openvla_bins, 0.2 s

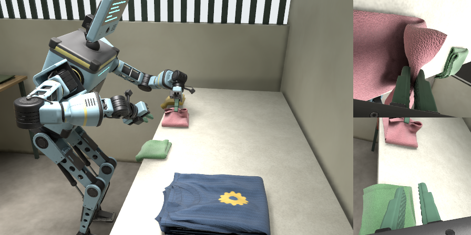R -126 4 1351, 47 21 86, 81 -48 -33, 20. L -2 -40 1707, -9 94 -34, -9 -35 -93, 8. Base. Camera 1540, 0 -91 -41

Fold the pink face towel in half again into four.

128 128 128 128 128 128 46 129 129 137 118 127 129 10 128 128 128
